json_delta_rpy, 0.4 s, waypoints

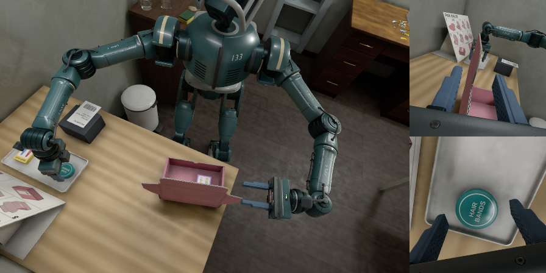R 542 -494 845, 3 -10 -99, -97 -25 -1, 80. L 585 135 1044, 1 -100 0, -100 -1 4, 40. Base. Camera 770 -29 1632, -51 3 -86, -13 98 12

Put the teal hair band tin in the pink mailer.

{"right": {"position": {"x": 0.7, "y": -2.6, "z": -27.9}, "rotation": {"roll": 0.0, "pitch": -0.1, "yaw": 0.0}}, "left": {"position": {"x": -0.2, "y": 0.3, "z": 0.3}}, "base": {"forward": -0.2, "left": 0.1, "turn_left": 0.0}}
